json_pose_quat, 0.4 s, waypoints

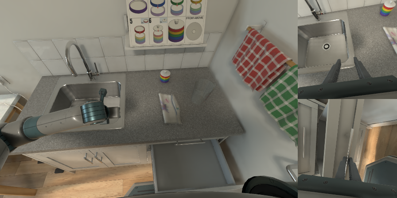R 104 -287 652, 82 0 -57, -57 0 -82, 12. L 512 157 1051, 50 0 -87, 0 -100 0, 50. Base. Head -5 52. Camera 127 -6 1660, 61 -5 -79, -9 -100 0
{"right": {"position": [0.104, -0.287, 0.652], "rotation": [0.327, -0.626, 0.628, -0.328], "gripper": 0.012}, "left": {"position": [0.512, 0.157, 1.051], "rotation": [0.000, 0.966, -0.001, 0.259], "gripper": 0.050}, "base": [0.000, 0.000, 0.000], "head": [-0.088, 0.909]}

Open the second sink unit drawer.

{"right": {"position": [0.090, -0.287, 0.652], "rotation": [0.324, -0.627, 0.629, -0.326], "gripper": 0.000}, "left": {"position": [0.512, 0.158, 1.051], "rotation": [-0.001, 0.967, -0.002, 0.254]}}
